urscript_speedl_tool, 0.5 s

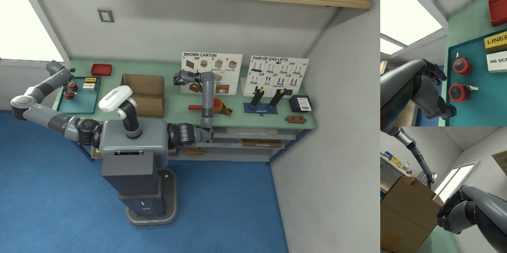R -11 1018 903, -64 76 9, -76 -65 10, 0, tips 17 41 123, 24 52 124, 6 50 124, -13 51 121. L -750 1118 903, 0 96 -28, 64 -21 -74, 61, tips 17 -8 124, 27 -85 124, 6 -85 124, -16 -85 121. Base. Camera 2044, 7 86 50, 100 -8 0

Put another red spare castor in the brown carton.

speedl(in_tool([0.000, 0.000, 0.000, 0.00, 0.00, 0.00]), a=5) # right
rq_move(255) # right
set_thumb([0.000, 0.000, 0.000]) # right
set_index([0.000, 0.000, 0.000]) # right
set_middle([0.000, 0.000, 0.000]) # right
set_ring([0.000, 0.000, 0.000]) # right
speedl(in_tool([0.010, -0.023, 0.097, 0.00, 0.00, 0.00]), a=5) # left
rq_move(73) # left
set_thumb([0.000, 0.007, 0.000]) # left
set_index([0.000, -0.008, 0.000]) # left
set_middle([0.000, -0.008, 0.000]) # left
set_ring([-0.001, -0.009, -0.002]) # left
set_base([0.000, 0.000, 0.000])
